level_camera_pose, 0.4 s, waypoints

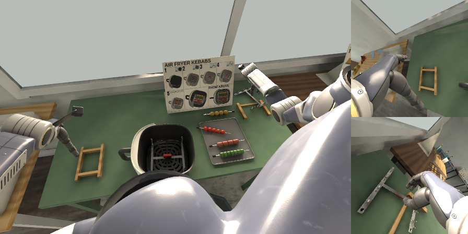R 509 708 726, 11 99 -4, 92 -9 38, 30, tips 15 24 125, 23 69 126, 6 69 125, -10 41 66, -22 39 60. L -385 499 272, 0 100 0, 69 0 -73, 96, tips 17 30 115, 23 -122 116, 4 -123 122, -14 -122 116, -34 -117 93. Base. Camera 1573, 0 80 60, 100 0 0
R627677431511599496592491538030t500500500i500500500m500500500r500500500l500500500 L404625318500600500569500427096t500500500i500500500m500500500r500500500l500500500 B500500500

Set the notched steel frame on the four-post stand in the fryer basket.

R627688432511599497592491538030 Lt500501499i500498498m500501500
